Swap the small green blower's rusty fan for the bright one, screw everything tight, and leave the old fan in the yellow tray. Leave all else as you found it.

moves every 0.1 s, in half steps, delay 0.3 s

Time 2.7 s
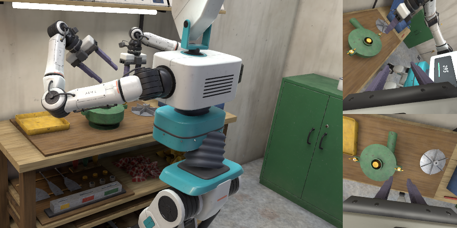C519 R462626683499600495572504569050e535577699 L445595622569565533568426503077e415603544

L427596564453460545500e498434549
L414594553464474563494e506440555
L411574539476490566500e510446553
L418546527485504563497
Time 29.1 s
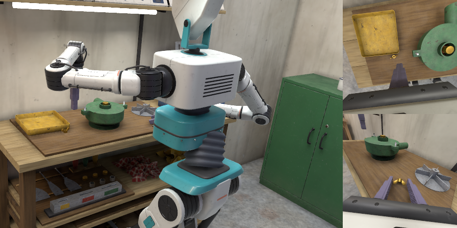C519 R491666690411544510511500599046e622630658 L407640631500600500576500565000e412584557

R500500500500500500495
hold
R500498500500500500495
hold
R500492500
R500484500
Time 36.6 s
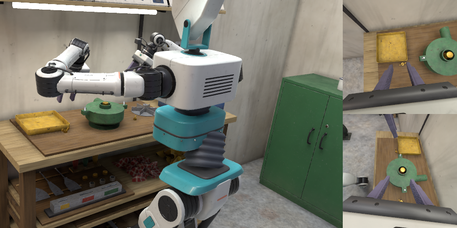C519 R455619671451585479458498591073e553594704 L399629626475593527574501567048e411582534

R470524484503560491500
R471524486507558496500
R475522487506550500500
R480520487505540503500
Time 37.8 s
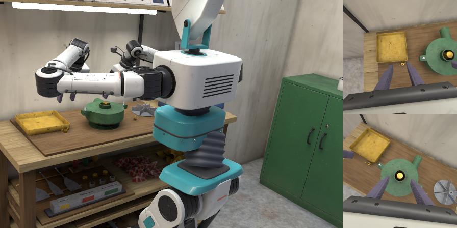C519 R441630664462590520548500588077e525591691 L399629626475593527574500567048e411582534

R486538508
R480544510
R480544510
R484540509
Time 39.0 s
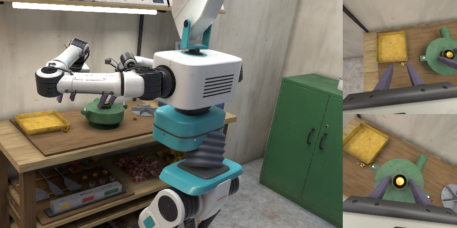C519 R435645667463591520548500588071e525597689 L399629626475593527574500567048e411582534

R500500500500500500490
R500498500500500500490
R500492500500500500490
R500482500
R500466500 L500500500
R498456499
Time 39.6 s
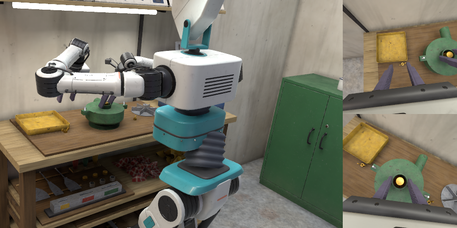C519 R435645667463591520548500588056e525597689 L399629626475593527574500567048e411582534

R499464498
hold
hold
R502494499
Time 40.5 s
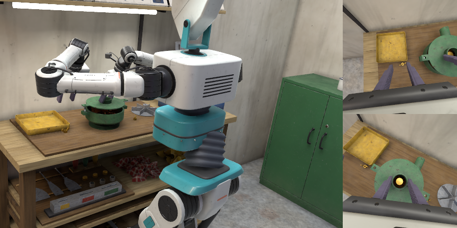C519 R435638667463591520548500588056e524594690 L399629626475593527574500567048e411582534

R607494531 L534498538475580514500
R616496532 L537500539475586514500
R619498533 L536500537475588514500
R620498533 L536500537475590514500e503480558
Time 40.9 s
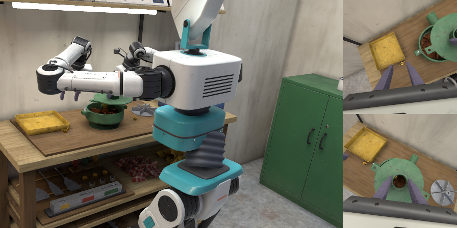C519 R446632670462590520547500588056e532592696 L403629630478594524593513533048e411581541

R620498533 L537500539476592511500
R619500533 L537500539479592508500
R612516531 L537500539481592508500
R598536527 L537500539481592508500
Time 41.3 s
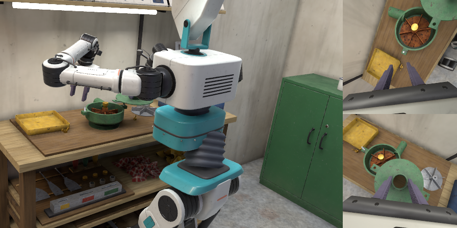C519 R472632678462590520547501588056e557594705 L411629639483597518590523464048e411578553

R563566517 L537500539481592506500
R529586506 L536500537482592503500
R508592500 L534502538486592502500
R502584499 L534500538488594502500
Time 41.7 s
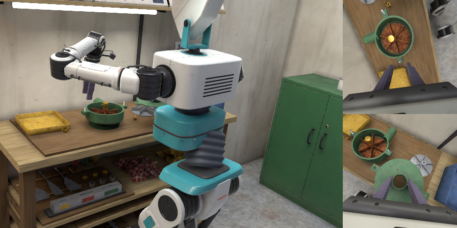C519 R496637685462590520547501588056e586594706 L419629648488598513543517411048e414575566

R501564498e504518493 L537500539487594500500
R501544498e501510496 L537500539487592500500
R500528500 L533500534491586497500
R500520500 L528498529493574496500
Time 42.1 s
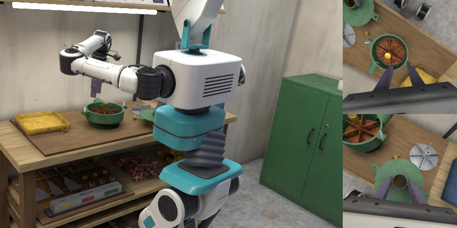C519 R500657686462590520548500588056e594600702 L427629656494600507473505404048e418574578

R501510498 L521498523495556497500
L515500516498540499500
L507500508500520500500
hold
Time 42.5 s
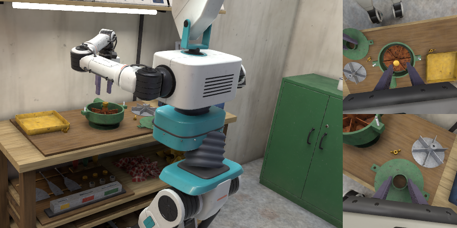C519 R500665686462590520548500588056e594602701 L434629664499600501421500439048e425573590

hold
L499500498500500500500
hold
hold
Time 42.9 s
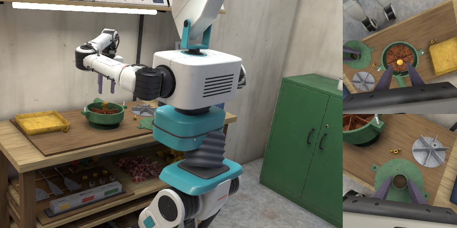C519 R500666686462590520548500588056e594603701 L436629667500600500411500455048e427573593

R500500500500500500516 L500520500500500500496
L500542500500500500494
L499552498
L499550498
L500544500
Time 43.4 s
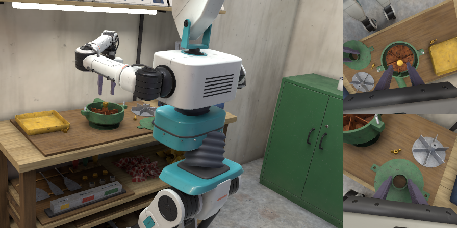C519 R500666686462590520548500588056e594603701 L436632667500600500411500455048e427573593

L500536500
R500500500 L500524500
R500496500 L500512500502500499460
R503478497 L501504502502500499460
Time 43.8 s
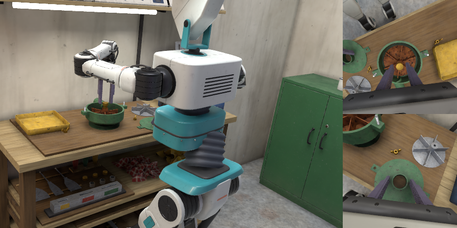C519 R500666686462590520548500588072e594603701 L436643666500600500411500455042e427579592

R509456495 L498502501500498500473
R510432499
R507422510500502500493 L500502500500500500500
R488438545499512498500
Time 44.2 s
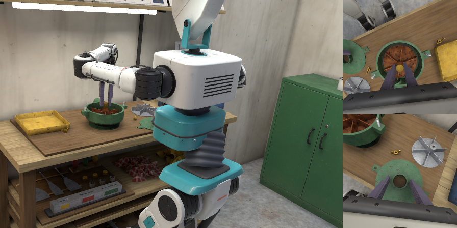C519 R500662685462590520548500588072e595602701 L436645666500600500411500455026e426581592

R468460581497522497486
R455480601497526497500e456494513
R451492609499528498495e452498512
R454498604502526499500e450502509
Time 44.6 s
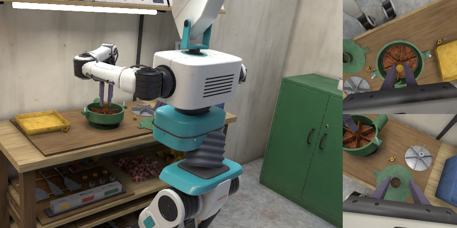C519 R499648692464591522553500585058e594596703 L436645666500600500411500455026e426581592

R459500592502522499497
R469498570502516499500
R479500548502512501500
R488500524
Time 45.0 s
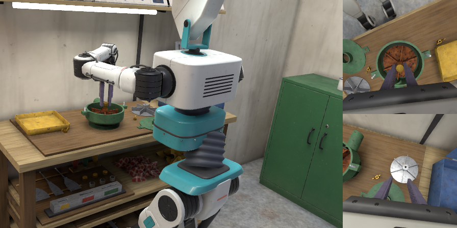C519 R489646714471592527569500573050e584596706 L436645666500600500411500455026e426581592

R496500507
hold
R500502500500500500500
R500502500
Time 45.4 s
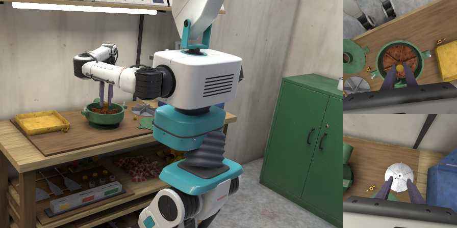C519 R485646723472591530574500568050e578596706 L436645666500600500411500455026e426581592

L498502501500492500500
L498502501500452500500
L498502501500408500500
L498502501500388500500
L498502501500384500500
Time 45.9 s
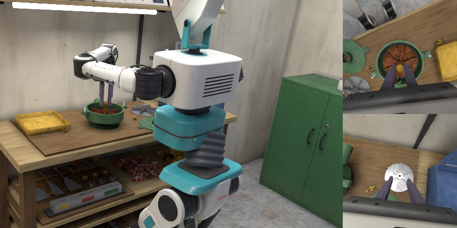C519 R485646723472591530574500568050e578596706 L436645666500600500412500453026e426581592

L498502501500384500500
L498502501500384500500
L498502501500384500500
L498502501500384500500
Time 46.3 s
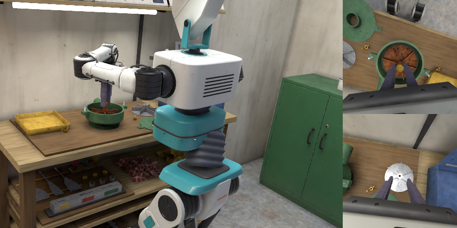C519 R485646723472591530574500568050e578596706 L436645666500600500470500405026e426581592

L498502501500384500500
L498502501500384500500
L499502498500384500500
L499502498500384500500
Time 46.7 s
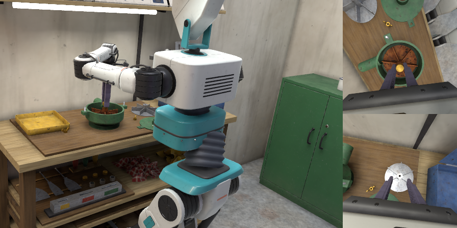C519 R485646723472591530574500568050e578596706 L436645666500600500554500416026e427582592

L499502498500384500500
L500502500500384500500
L500500500500384500500
L500500500500384500500
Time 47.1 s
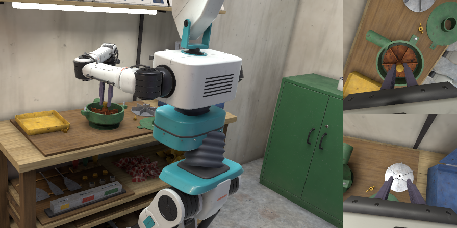C519 R485646723472591530574500568050e578596706 L436645666500600500599500489026e427582592

L500500500500384500500
L500500500500386500500
L500500500500386500500
L500500500500386500500e502516499
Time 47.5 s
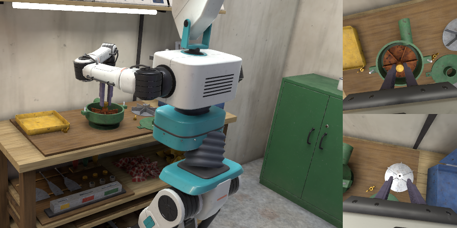C519 R485646723472591530574500568050e578596706 L436645666500600500572500570026e427583592

L500500500500386500500
L500500500500384500500
L500500500500384500500
L500500500500394500510
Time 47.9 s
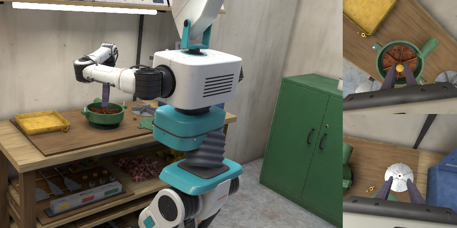C519 R485646723472591530574500568050e578596706 L436645666500600500492500600026e427585592

L500500500500434500509
hold
hold
hold
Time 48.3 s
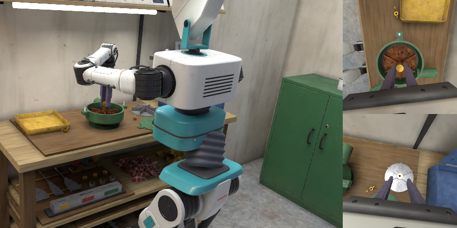C519 R485646723472591530574500568050e578596706 L436645666500600500419500559026e427587592

hold
L500500500500508500500
L500500500500548500500
L500500500500592500500
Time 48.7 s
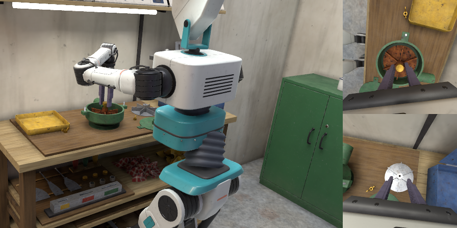C519 R485646723472591530574500568050e578596706 L436645666500600500414500551035e428587592

L498500501500610500500
L500500500500612500500
L502500499500614500500
L500500500500614500500
